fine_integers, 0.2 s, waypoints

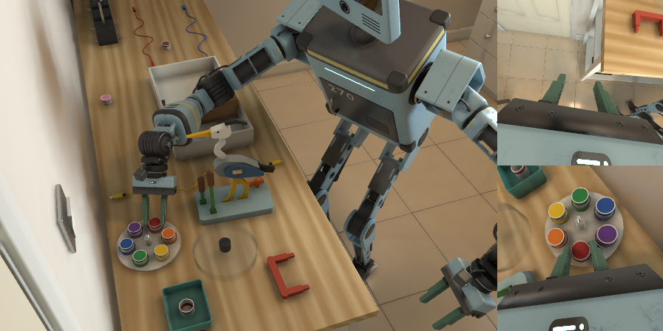R 776 -186 38, 49 40 -77, 64 -77 0, 34. L 567 510 112, 46 -34 -82, -60 -80 -1, 54. Base. Camera 1224 578 1079, -52 -48 -70, -67 74 0
77559,-18615,3847,-25984,-9394,-9294,3445,56677,50982,11229,26826,-9034,8536,5357,0,0,0

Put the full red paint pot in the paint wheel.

77530,-18622,3827,-25997,-9402,-9277,4845,56795,50987,11216,26826,-9034,8533,5357,6,3,-1
